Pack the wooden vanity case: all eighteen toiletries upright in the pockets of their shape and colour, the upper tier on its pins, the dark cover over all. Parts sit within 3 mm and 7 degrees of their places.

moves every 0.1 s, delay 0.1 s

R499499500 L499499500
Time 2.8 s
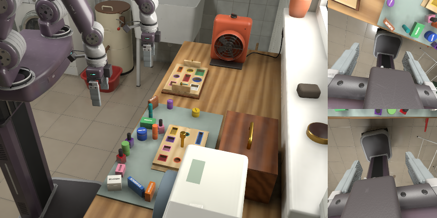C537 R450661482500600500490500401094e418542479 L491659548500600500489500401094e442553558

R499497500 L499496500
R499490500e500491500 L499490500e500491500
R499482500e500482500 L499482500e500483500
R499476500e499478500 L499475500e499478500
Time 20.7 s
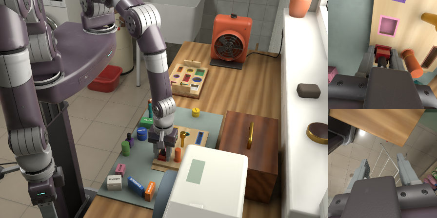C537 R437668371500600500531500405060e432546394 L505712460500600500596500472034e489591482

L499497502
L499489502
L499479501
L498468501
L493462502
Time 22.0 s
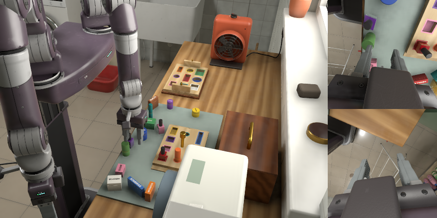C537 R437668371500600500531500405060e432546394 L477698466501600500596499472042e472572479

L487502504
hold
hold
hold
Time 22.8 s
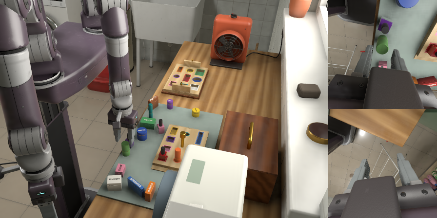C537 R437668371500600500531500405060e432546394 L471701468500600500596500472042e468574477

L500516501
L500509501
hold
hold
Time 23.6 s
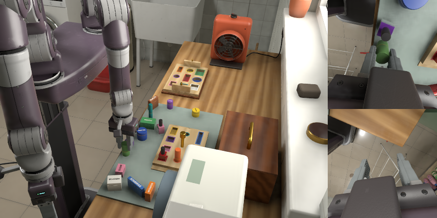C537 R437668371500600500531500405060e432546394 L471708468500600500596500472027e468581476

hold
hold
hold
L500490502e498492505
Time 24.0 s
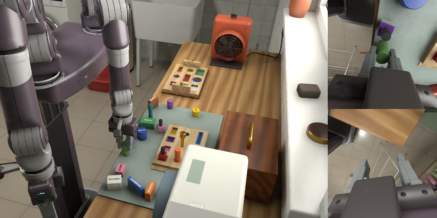C537 R437668371500600500531500405060e432546394 L471708468500600500596500472027e468581477

L502479502e498482511
L509470501e501474516
Re500500500 L517465502e508470516
L527465502
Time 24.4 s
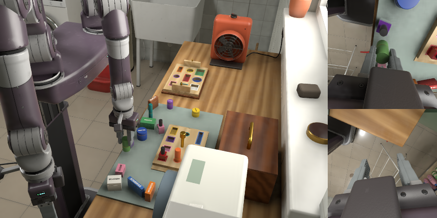C537 R437668371500600500531500405060e432546394 L472700468500600500596500472027e468574481

L537468502
L543474502
L545478502
L546481502
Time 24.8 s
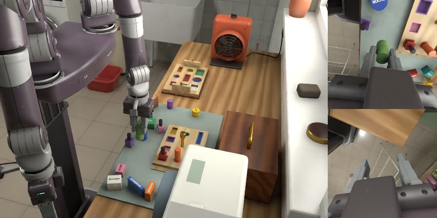C537 R437668371500600500531500405060e432546394 L487687469500600500596500472027e476563489

L547483503
L548486503
L550489503
L550495502
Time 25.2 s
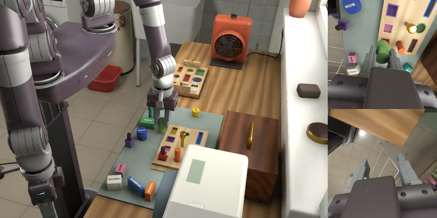C537 R437668371500600500531500405060e432546394 L507680469499600500596501472027e486561494

L549503502
L545514502
L539525502
L528534502
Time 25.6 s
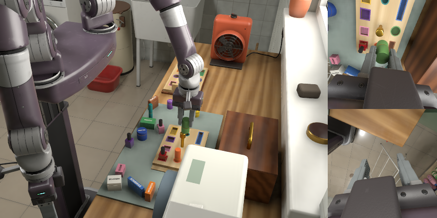C537 R437668371500600500531500405060e432546394 L528681469499600501596501472027e497568497

L517536502
L508531502499500499500
L503523501
L500512501
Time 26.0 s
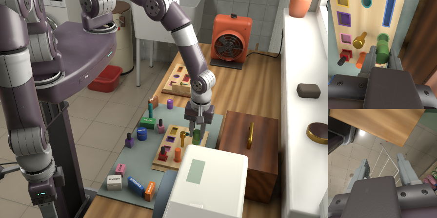C537 R437668371500600500531500405060e432546394 L536696470499600501596501472027e503583496

hold
L500499501
hold
L500501501
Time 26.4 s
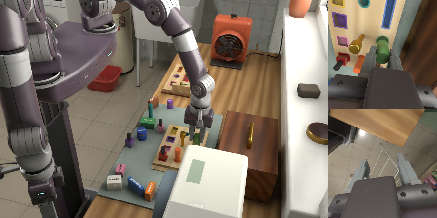C537 R437668371500600500531500405060e432546394 L536699470500600500596500472027e503586496

L500507501
L499513501
L499514502
L500511501
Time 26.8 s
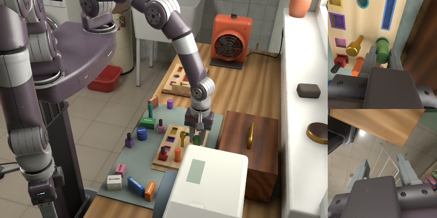C537 R437668371500600500531500405060e432546394 L537702470499600500596501472027e504589496

L499509501
L499507501
L499503501
L499501502
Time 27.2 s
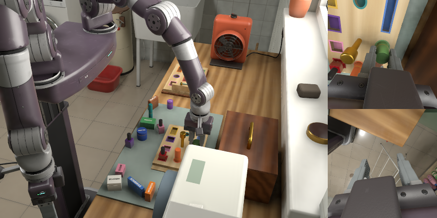C537 R437668371500600500531500405060e432546394 L537707470500600500596500472027e504594496

hold
hold
L499500502500500500510
hold
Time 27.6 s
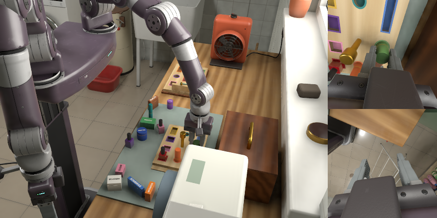C537 R437668371500600500531500405060e432546394 L537707470500600500596500472027e504594496

hold
hold
L499494501
L499485501
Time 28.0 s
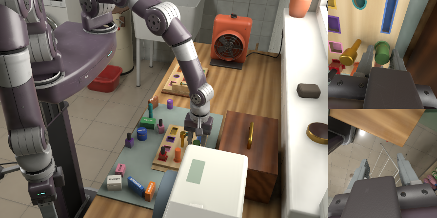C537 R437668371500600500531500405060e432546394 L537707470500600500596500472037e504594496

L497475501
L494466502
L483466503500501500500
L467474506500503500500
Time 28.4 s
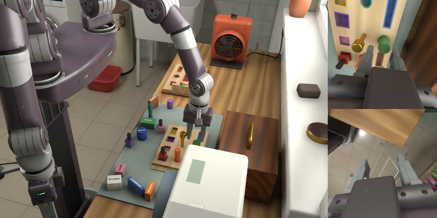C537 R437668371500600500531500405060e432546394 L535695470501600500596499472037e503584496

L456483507500504501500
L452490508501504501500
L451495508501504501500
L451498508500504501500
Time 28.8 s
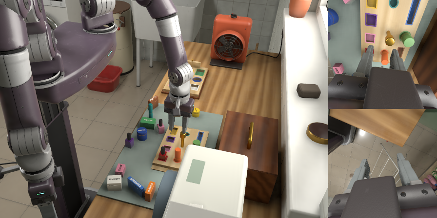C537 R437668371500600500531500405060e432546394 L516689473501600500594499467037e494571496

L451499508500503501500
L450499508500503501500
L450500509500504501500
L451502508500504500500
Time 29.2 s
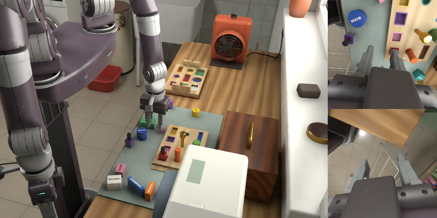C537 R437668371500600500531500405060e432546394 L496689476500600500592500462037e484565493

L453506508500504500500
L457511507500504501500
L468515506500503501500
Re500500499 L480518504e486517497
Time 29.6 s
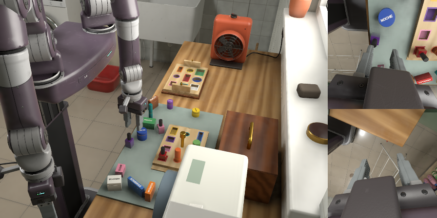C537 R436668371500600500531500405060e432546394 L477692479500600500590500457037e473565489

L491514502500501500500e492515502
L497505501e497506502
L499500501e498501502
hold
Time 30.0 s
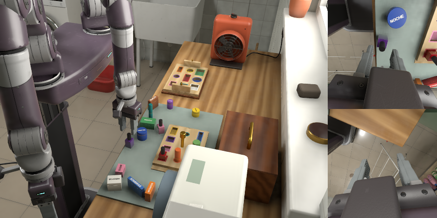C537 R437668371500600500531500405060e432546394 L473697479500600500590500456037e470570487

hold
Re500500498 L499513501e500513500
L499526501
L499528502500499500500
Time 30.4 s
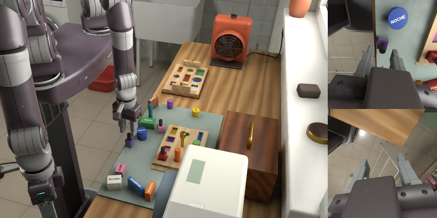C537 R436668371500600500531500405060e432546394 L473701479500600500590500456037e470573488

L500523502
L500520501
Re500500498 L499516501e496518508
L499509501
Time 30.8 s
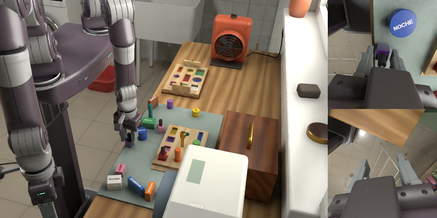C537 R437668371500600500531500405060e432546394 L473712479500600501590500457037e471584486

hold
hold
L500499501499500500462
hold
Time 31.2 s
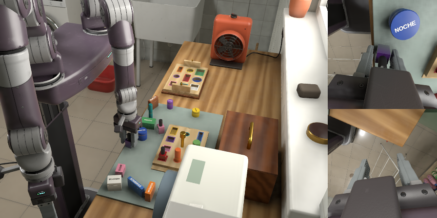C537 R437668371500600500531500405060e432545394 L473713479500600500590500457037e469586488

hold
hold
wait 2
L500489501e497491507
Re500500500 L502477502e497480512
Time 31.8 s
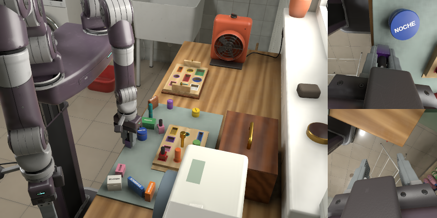C537 R437668371500600500531500405060e432546394 L473713479500600500590500457024e469586488

Re500501501 L512468503500498500500e503473515
Re500501502 L524465505501496500500e511471517
L537471508501495500500
L548481509501495500500
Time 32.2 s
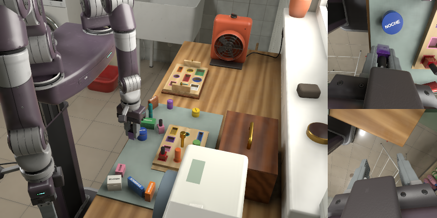C537 R436668371500600500531500405060e432546394 L478701480500600499591499459024e471575495

L553489509501494500500
L554496510501494500500
L550506510500495499500
L542514509500496499500
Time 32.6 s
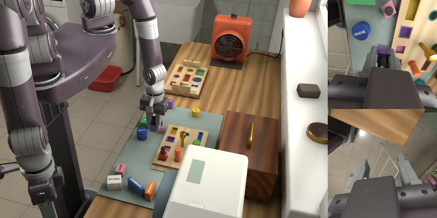C537 R437668371500600500531500405060e432546394 L500695483499600500594501467024e483573502

L527519506500497499500
L513519503500497499500
L504512502
hold
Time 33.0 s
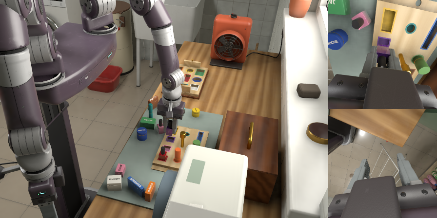C537 R437668371500600500531500405060e432546394 L513703485499600500596501472024e492582503

L499499501500500499500
hold
hold
L500508501
